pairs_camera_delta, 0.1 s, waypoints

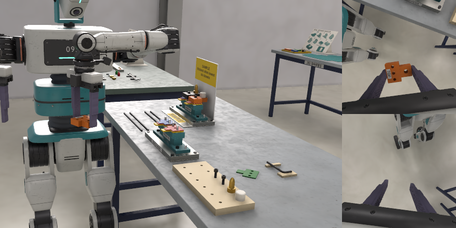R -571 10 1279, -5 96 27, 99 7 -7, 70. L -286 22 1327, -5 96 28, 76 22 -61, 76. Base. Camera 546, 5 -96 -28

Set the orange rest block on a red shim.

R: position x=+0 y=+0 z=+0 rotation rx=-0.1 ry=+0.1 rz=+0.0 | L: position x=+1 y=-1 z=+0 rotation rx=+0.3 ry=-0.9 rz=-0.2 grip=-10 | base forward=+24 left=+0 turn_left=+0.0
